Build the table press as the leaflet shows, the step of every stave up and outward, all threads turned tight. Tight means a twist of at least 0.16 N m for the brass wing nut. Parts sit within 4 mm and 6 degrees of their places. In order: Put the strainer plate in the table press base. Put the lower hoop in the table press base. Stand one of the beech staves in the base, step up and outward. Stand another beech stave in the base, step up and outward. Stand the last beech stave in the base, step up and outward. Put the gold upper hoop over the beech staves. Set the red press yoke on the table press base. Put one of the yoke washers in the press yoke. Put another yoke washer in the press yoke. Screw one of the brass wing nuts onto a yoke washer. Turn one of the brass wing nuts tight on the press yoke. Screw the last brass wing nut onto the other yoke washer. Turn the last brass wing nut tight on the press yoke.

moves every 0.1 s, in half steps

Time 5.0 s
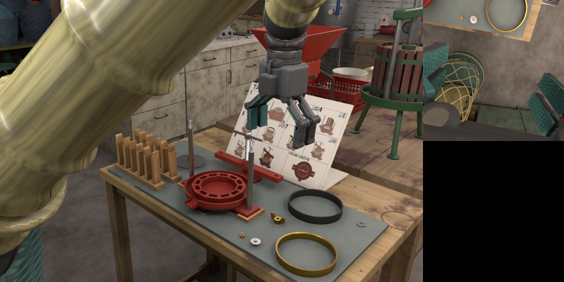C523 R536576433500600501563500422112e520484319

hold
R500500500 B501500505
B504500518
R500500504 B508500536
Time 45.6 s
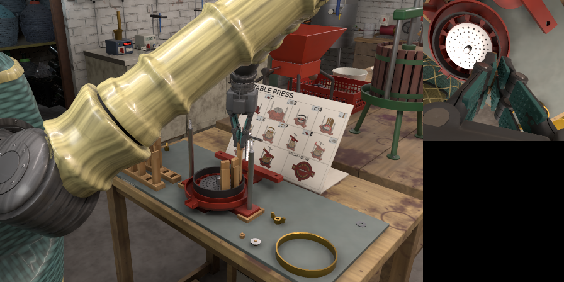C523 R522612514499600501597501475006e544498409

R500516500e503508508
Re500502504
hold
hold
hold
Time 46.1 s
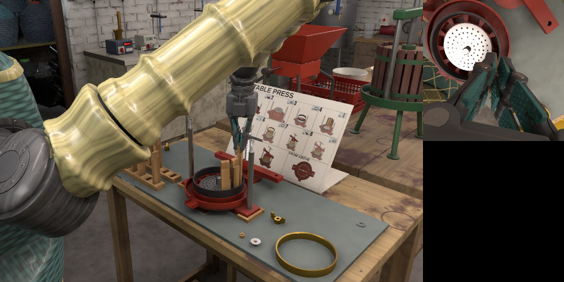C523 R522614514499600501597501475006e544499410

R500508498500498500500
R502518498
R502524498
R500526498
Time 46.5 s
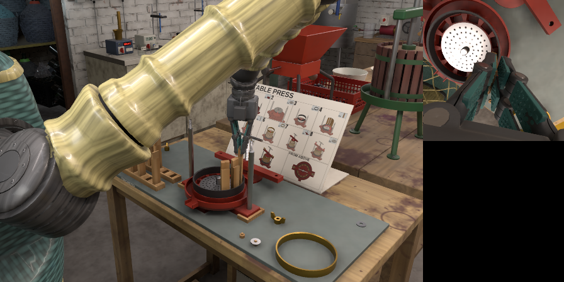C523 R523617514499600501597501476006e545500411

R498524500e505512509
R500522500e505512509
R500514500e504506504
Re502504500
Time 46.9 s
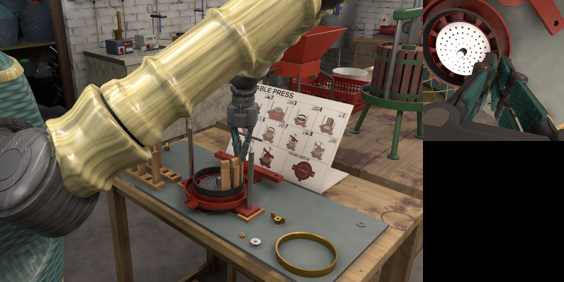C523 R523622514499600501597501476006e545502413

hold
hold
R498500500500500500517
hold
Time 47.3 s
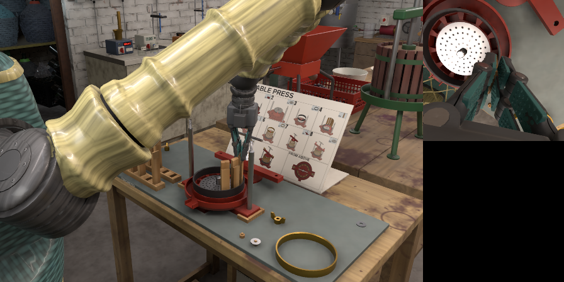C523 R523622514499600501597501476009e545502413

hold
R500500500
R500496500
R498470500
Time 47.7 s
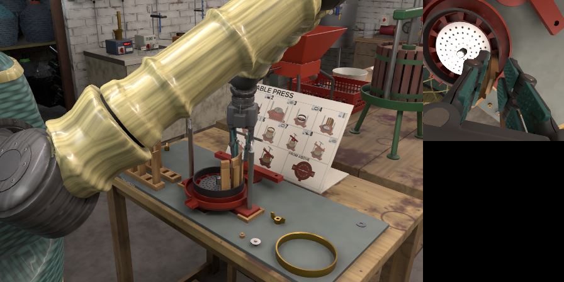C523 R523622514499600501597501476023e545502412

R494440501500504500500e492476479
R476420500500510500500e482462476
R454422498500516500500e471454485
R425438505500518500500e459452506
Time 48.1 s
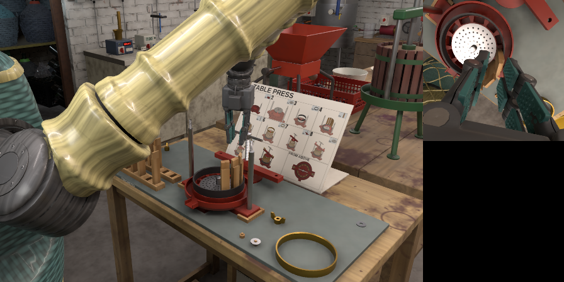C523 R518607513499600502595501469023e541494408

R404462513498518500500e451456530
R395484525498516500500e447464551
R396498535500514500500e446474563
R398508543500514500500e443482573
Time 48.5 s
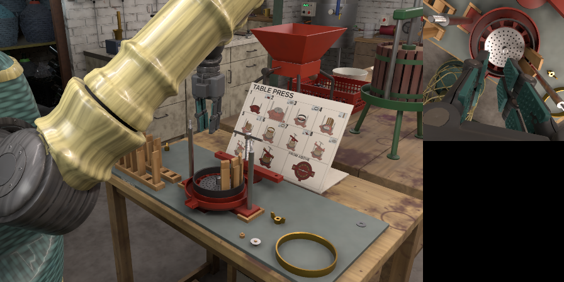C523 R499602517500600501591500459023e530486418

R399514547500514500500e441490579
R401518553500512500500e438494581
R405520556500512502500e436500581
R407524556502512502500e437506579
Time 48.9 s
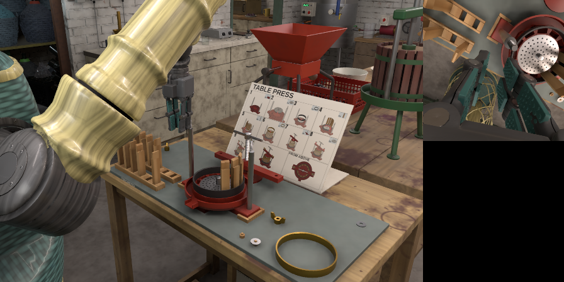C523 R474606529500600500586500449023e516484436

R410526558502514500500e437510577
R410530558500514500500e433516578
R412536558500514500500e431520576
R419546553502516500500e431524572
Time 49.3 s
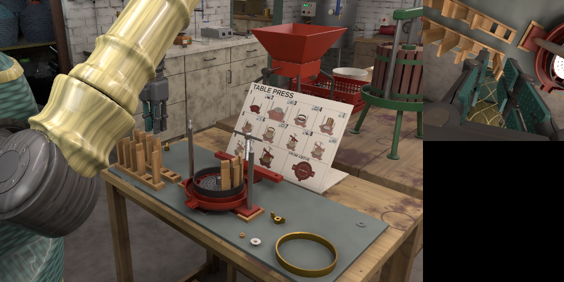C523 R455613542500600500580500440023e500487453

R430552544502518502500e438526565
R455558528502516502500e455526550
R481558512502512500500e475524536
R498548502502508500500e490520523
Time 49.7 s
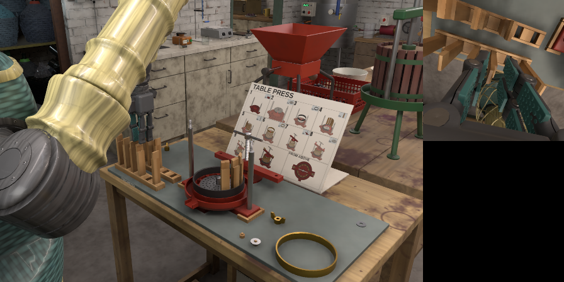C523 R444623548500600500573500432023e490493465

R500534500
R500516498
hold
R502498500
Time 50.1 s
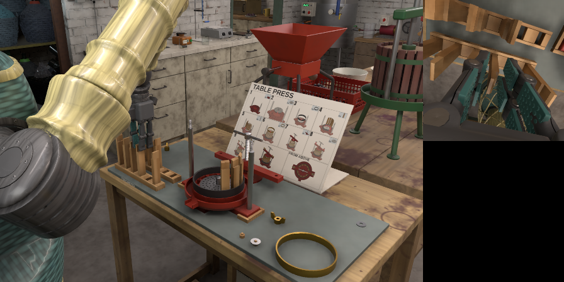C523 R444629548500600501571501430023e489495467

R502500500500500500477
hold
hold
hold
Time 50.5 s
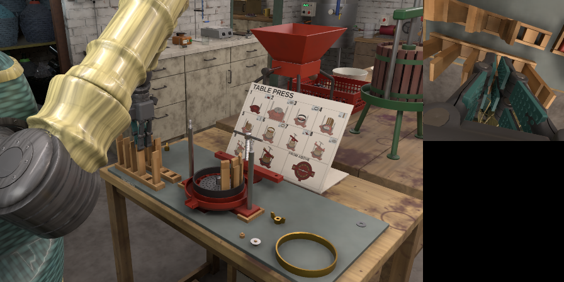C523 R444630548500600501571501430006e489495467

hold
hold
R500470500500496500500
R504440500500492500500
R520424502500482500500e534480463
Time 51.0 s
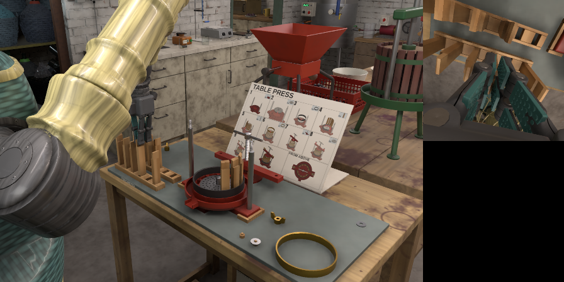C523 R444623549500600501573501432006e490492464

R540424504500470500500e556490459
R570436506498466500500e568500458
R590448506498466500500e574508459
R600460503500468500500e576514457
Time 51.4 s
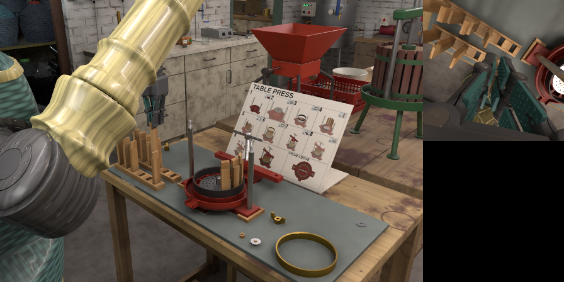C523 R458609549500600501588501452006e504492455

R604468501500470500500e570514456
R605474496500472500500e566516456
R605476490500474500500e564516454
R606478482500476498500e563516450
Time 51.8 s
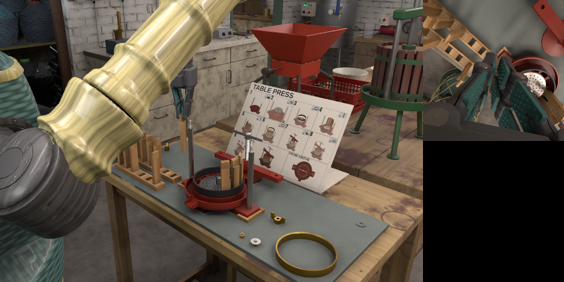C523 R481602549499600501596501472006e519495445

R605480475500474498500e561516445
R600484465500474500500e560514441
R597486455500472500500e558512435
R588488440500470498500e557512427
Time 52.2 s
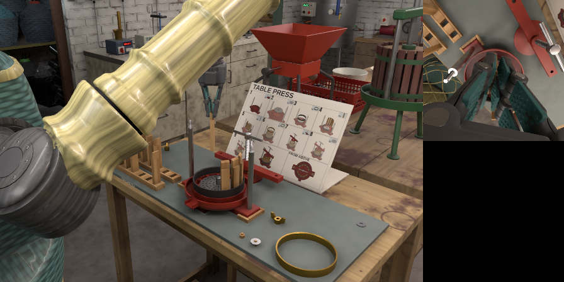C523 R504599541499600501600501492006e533498432

R579492429498468498500e556512419
R563502425498468500500e549514422
R547512430500468500500e543516430
R527522450500470500500e530516453
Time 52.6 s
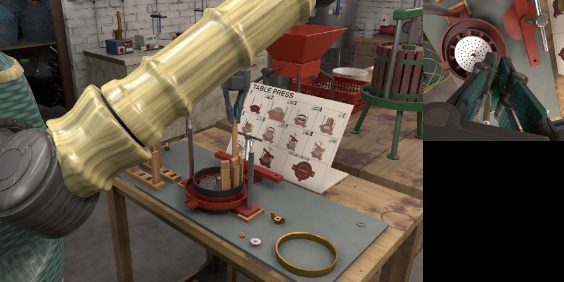C523 R518599527499600501599501513006e545502414

R511532471498476500500e522520480
R501552488498488498500e514522505
R498562498e509522515
R498552500
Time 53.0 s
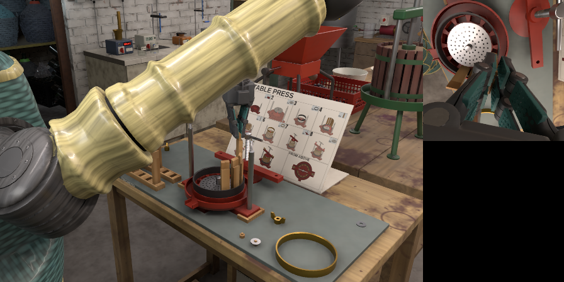C523 R520609522500600501596500527006e548506413

R498532500
R498514498500500500500
R498504500
hold
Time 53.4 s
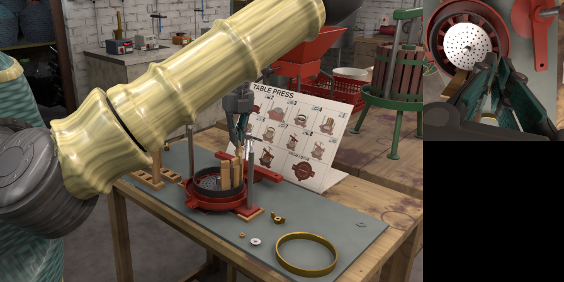C523 R520614522500600501596500527006e548508415

hold
R502508500500500502500
R504518500502498502500
R504524500
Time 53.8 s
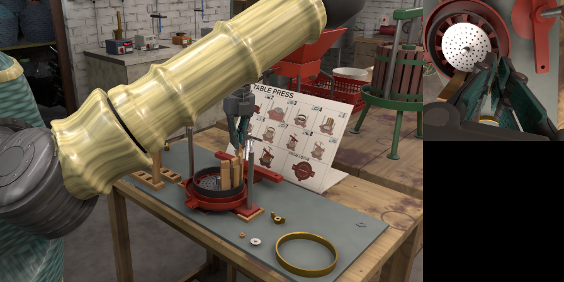C523 R521617522499600501596501528006e549509415

R502524500
R498524500
R498524500
hold
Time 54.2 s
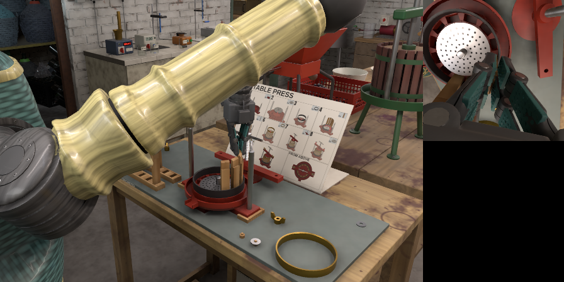C523 R521622522499600501596501528006e549511417

R500504500
hold
hold
R498502500500500500517
Re506508497
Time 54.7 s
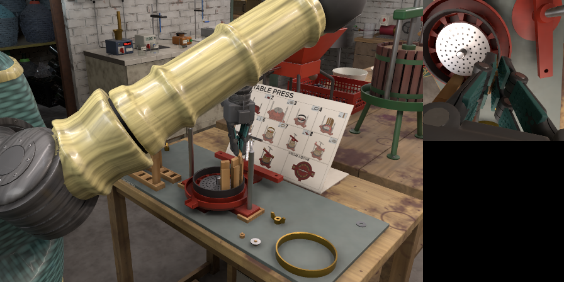C523 R521622522499600501596501528006e549511417

hold
hold
R500482500500502500500
R498454502500506500500
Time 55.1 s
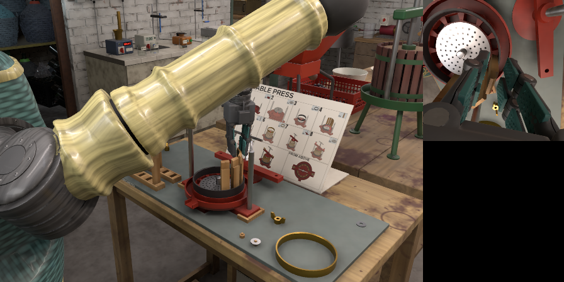C523 R521621522499600501596501527023e550511416

R489434511500514500500
R476432526500526500500e473466512
R456442544498536500500e463466535
R434462558498536500500e450468560
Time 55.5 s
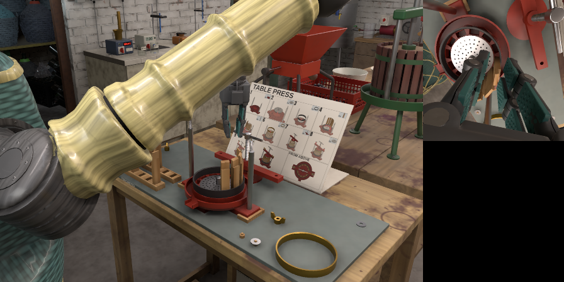C523 R516607527499600501600501509023e544504419

R418478565500534500500e441470573
R410488564500530500500e439478575
R408494562500528500500e439484575
R406502560500528500500e435488576
